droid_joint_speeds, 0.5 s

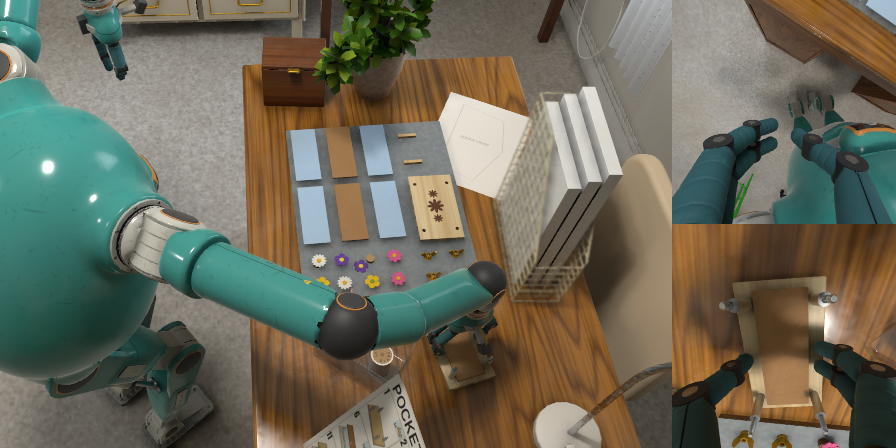R joints 67 103 -69 78 -71 65 19, 424 -627 34, 0 -2 -100, -88 48 -1, 67, tips 0 -43 146, 12 41 146, -12 41 146. L joints 132 74 -52 137 -43 100 -3, 253 149 321, 0 1 -100, -26 -97 0, 14, tips 0 16 146, 12 -14 147, -12 -14 147. Torso joints 396. Base. Camera -173 -789 1271, 42 35 -84, 70 -71 5

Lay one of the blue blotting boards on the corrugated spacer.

[0.20, 0.01, 0.20, 0.26, -0.16, 0.31, 0.43, 0.46, 0.000, 0.000, 0.000, 0.000, 0.000, 0.000, 0.000, 0.000, 0.000, 0.00, 0.00, 0.00, 0.00, 0.00, 0.00, 0.00, 0.89, 0.000, 0.000, 0.000, 0.000, 0.000, 0.000, 0.000, 0.000, 0.000, 0.000, 0.000, 0.000, 0.000]
